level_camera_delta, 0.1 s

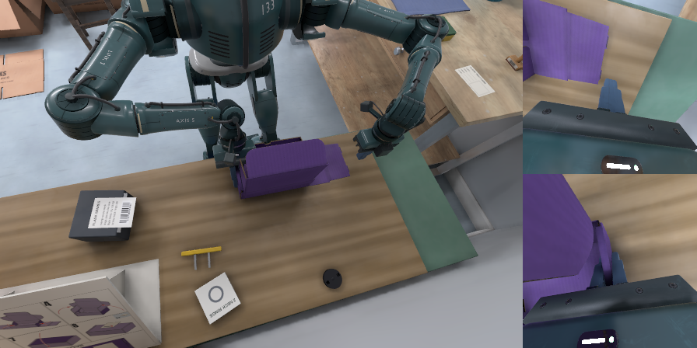R -15 662 249, 12 84 -52, -97 0 -22, 9. L 353 621 331, 0 100 0, 97 0 23, 0. Base. Camera 1463, 7 92 38, 100 -8 0

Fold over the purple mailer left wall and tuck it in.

R500511497496499499498 L501539497500500500500 B500500500
